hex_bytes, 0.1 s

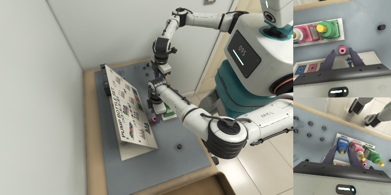R 68 632 572, 0 100 0, 45 0 -89, 47. L 40 689 374, 1 100 0, 29 0 -96, 58. Base. Camera 754, -1 81 59, 100 1 0

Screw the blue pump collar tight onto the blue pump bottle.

8008008008047FE696C658008008008008008008C0800800800
